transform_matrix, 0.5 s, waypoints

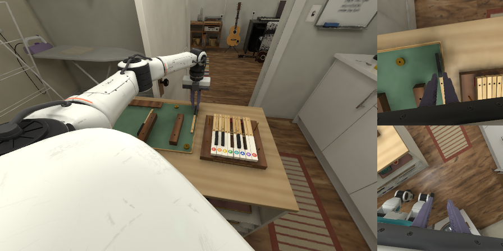R 310 -290 1075, 0 0 -100, -1 -100 0, 40. L 568 501 888, 0 0 -100, 64 -77 0, 15. Base. Head 48 44. Camera 125 61 1348, 48 53 -70, 75 -67 0
right matrix: 1.000 -0.006 0.002 0.310 -0.006 -1.000 0.005 -0.290 0.002 -0.005 -1.000 1.075; gripper: 0.040
left matrix: 0.771 0.637 0.000 0.568 0.637 -0.771 0.001 0.501 0.000 -0.001 -1.000 0.888; gripper: 0.015
base: 0.000 0.000 0.000
head: 0.842 0.771

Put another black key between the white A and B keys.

left matrix: 0.765 0.644 0.000 0.568 0.644 -0.765 0.001 0.501 0.001 -0.001 -1.000 0.852
